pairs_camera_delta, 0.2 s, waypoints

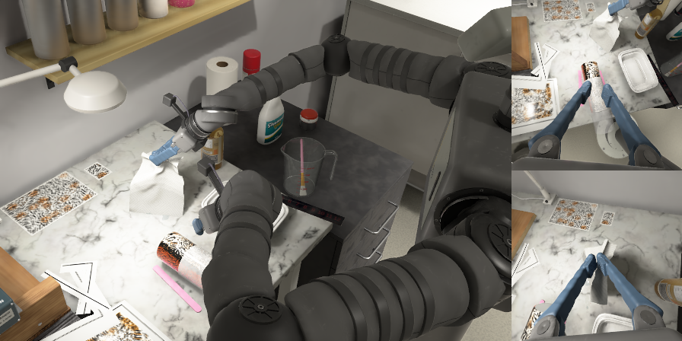R -255 -33 1309, -69 43 59, 25 -62 74, 1. L -99 108 1033, -37 24 90, 85 -30 43, 22. Camera 1047, 6 -76 -65

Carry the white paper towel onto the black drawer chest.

R: position x=-4 y=-8 z=-30 rotation rx=+0.7 ry=-1.7 rz=+1.2 grip=-1 | L: position x=+0 y=+0 z=+0
